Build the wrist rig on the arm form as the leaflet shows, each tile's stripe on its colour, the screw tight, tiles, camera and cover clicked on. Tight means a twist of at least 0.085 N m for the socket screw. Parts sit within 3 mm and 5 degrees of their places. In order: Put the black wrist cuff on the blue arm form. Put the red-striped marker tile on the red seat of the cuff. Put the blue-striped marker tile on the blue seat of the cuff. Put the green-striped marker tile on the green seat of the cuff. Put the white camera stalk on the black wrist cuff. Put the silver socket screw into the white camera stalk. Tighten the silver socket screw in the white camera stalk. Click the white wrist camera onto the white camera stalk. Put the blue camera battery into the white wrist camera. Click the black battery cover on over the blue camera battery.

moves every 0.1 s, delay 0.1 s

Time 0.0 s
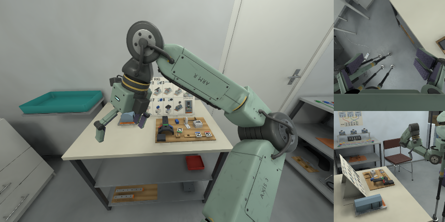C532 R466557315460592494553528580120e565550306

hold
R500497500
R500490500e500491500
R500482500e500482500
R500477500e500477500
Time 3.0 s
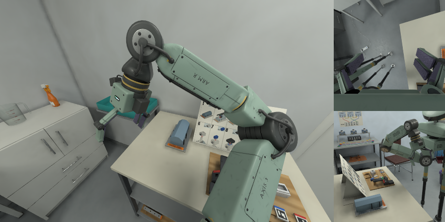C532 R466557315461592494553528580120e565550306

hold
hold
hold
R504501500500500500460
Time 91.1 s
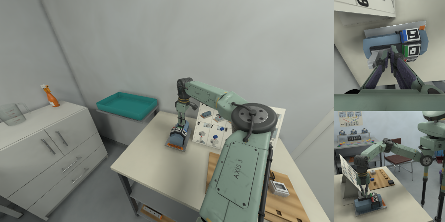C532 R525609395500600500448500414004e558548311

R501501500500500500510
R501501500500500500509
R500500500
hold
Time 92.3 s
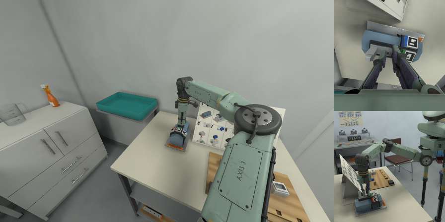C532 R524607393500600500481500402015e560548310

R498500499500443500500
R499501500500441500500
R500500500500442499500
R499500499500443499500
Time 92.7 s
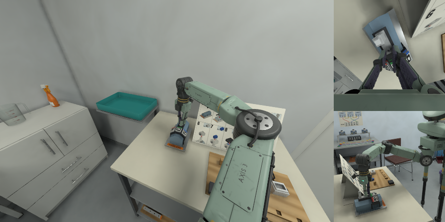C532 R523608393500600500572500430015e561553310

R499500499499442500500
R500500499499442500500
R500501499500443500500
R500500499500442500500
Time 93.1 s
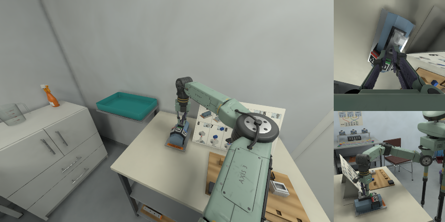C532 R523607392500600500599500511015e562556311

R501500499500442500500
R501500500500442500500
R501500500500443500500
R500500500500443500500
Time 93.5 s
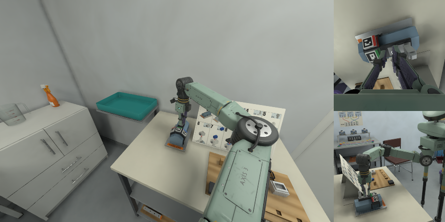C532 R524607392500600500555500584015e563559311

R501501500500442500500
R501500500500443499500
R501500500500443499500
R500500500499442500500
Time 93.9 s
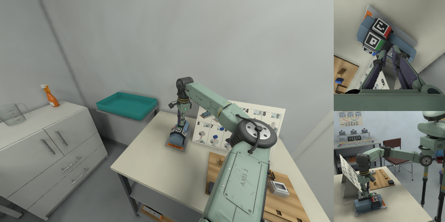C532 R524607392500600501471499596015e564562312

R501500501499443500500
R502500503500443500500
R502500505500445500500
R502501505500456500500
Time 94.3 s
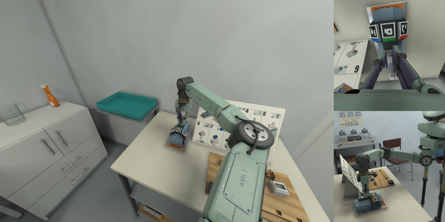C532 R525607393500600500408500539015e563564313

R501501505500470500500
R501503503500485499500
R500506501
hold
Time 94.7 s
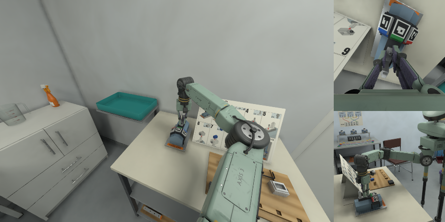C532 R525608394500600500400500502015e562565314

R501502501500500500485
hold
R500500500
hold
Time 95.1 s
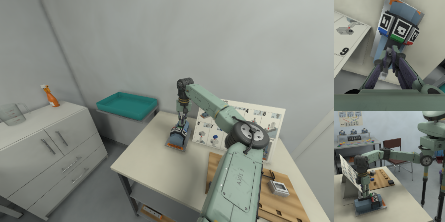C532 R525609395500600500400500501008e562566314

hold
hold
R500500500500502500500
R500500500500512500500
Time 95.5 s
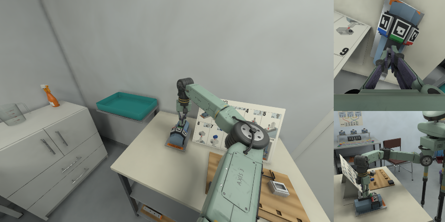C532 R525609395500600500400500502006e562566314

R500500500500524500500
R500500499500539500500
R500500499501551500500e502501499
R500500499501556500500
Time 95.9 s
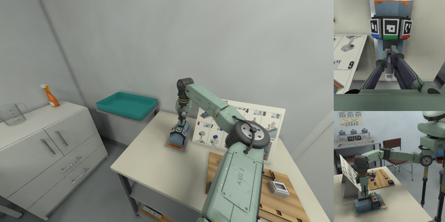C532 R525609394500600500411500546006e562565314

R499500499500559500500
R499500500500558500500
R499500500500558500500
R499500500501558500500
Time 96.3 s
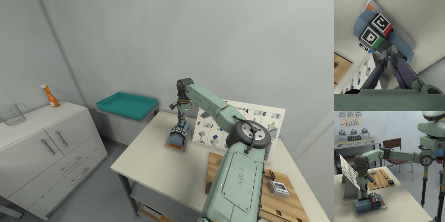C532 R525610394500600500468500595006e563565314

R499500500501558500500
R499500500500558500500
R499500501500557500500
R499500501500559500500
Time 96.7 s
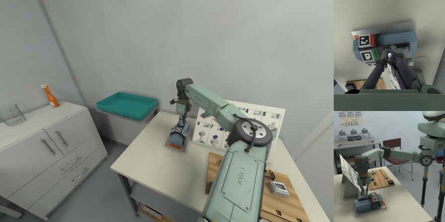C532 R524610394500600500562500579006e562563313

R500500501501558500500
R500500501501557500500
R500500501500557500500
R500500501500558500500
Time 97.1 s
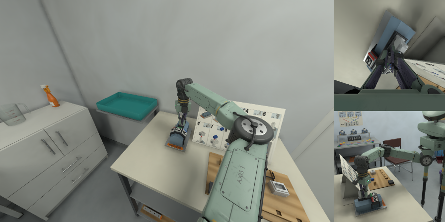C532 R524610394500600500600500502006e562560313

R501500501500557500500
R501500501500558500500
R501500501500559500500
R501500501501559500500
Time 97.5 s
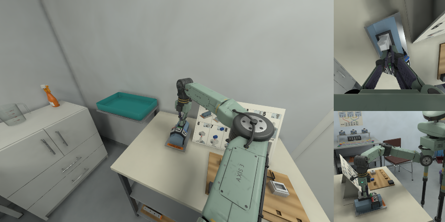C532 R524610395500600500566500425006e561557313

R501500501500558500500
R501500500500557500500
R501500500500555499500
R501500500500543500500
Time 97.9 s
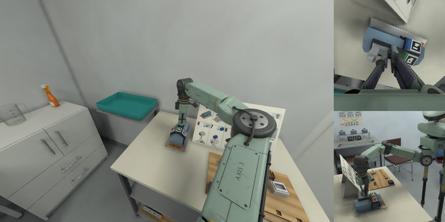C532 R525610395500600500484500401006e560553312

R501500501500530500500
R501500500500515500500
hold
R501500500500501499500
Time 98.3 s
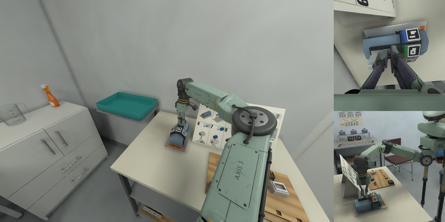C532 R525610395500600500449500414006e559551311

hold
hold
R501500500501500500510
R501499500501500500509
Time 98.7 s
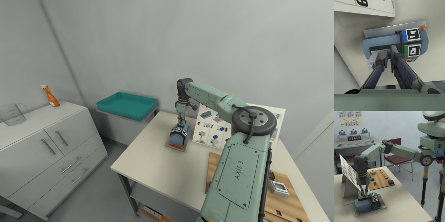C532 R525610395500600500449500414006e559551311

R500496500
R499494499500498500500
R498495498500489500500
R498498497500477499500
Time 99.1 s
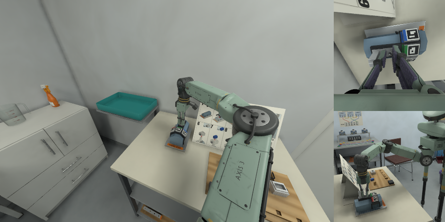C532 R525608395500600501449500414015e559550311

R497501495499462499500
R497501495499451500500e506512500
R498500497500446500500e505511501
R499500499500445500500
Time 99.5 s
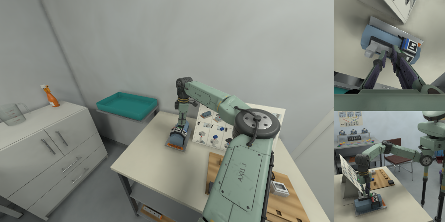C532 R524608393500600500500500400015e561552311

R499500500500446500500
R499500499499446500500
R500501499499444500500
R499500500500445500500
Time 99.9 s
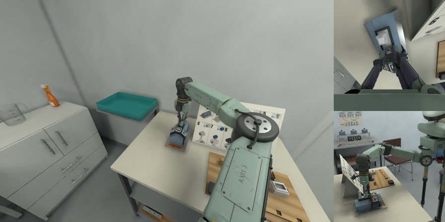C532 R523608392500600500581500442015e562556311

R500500499500446500500
R500500499500446500500
R500500499500445500500
R501500499500444500500
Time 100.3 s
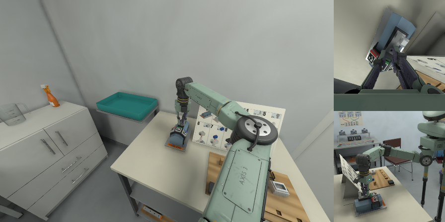C532 R523608392500600500598500521015e563559312

R501500499500445500500
R500500499500445500500
R500500500500445500500
R501500500500445499500
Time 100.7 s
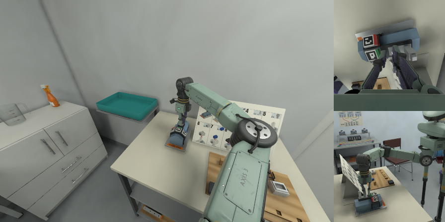C532 R523608392500600501549500587015e564561312

R501501500499445499500
R501500500499445500500
R501500500500445500500
R501500500500445500500
